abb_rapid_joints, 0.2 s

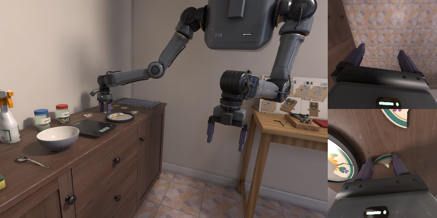R joints 16 23 64 54 28 -80 83, 249 -730 817, 0 0 -100, 5 -100 0, 54. L joints 8 -3 -19 94 -1 -103 21, 454 95 909, 0 0 -100, 0 100 0, 94. Torso joints 555. Base. Camera 1053 193 1171, -84 -48 -26, -51 86 5
T_ROB_R: MoveAbsJ [16.0,22.9,63.7,54.0,28.5,-79.9,83.0], vmax, fine, tool0;
T_ROB_R: g_MoveTo 54.5;
T_ROB_L: MoveAbsJ [8.1,-3.1,-19.5,94.2,-0.9,-102.9,20.6], vmax, fine, tool0;
T_ROB_L: g_MoveTo 94.0;
Set_torso [555.3];
Set_base [0.0,0.0,0.0];

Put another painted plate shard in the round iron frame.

T_ROB_R: g_MoveTo 39.5;
Set_base [0.0,0.1,0.0];
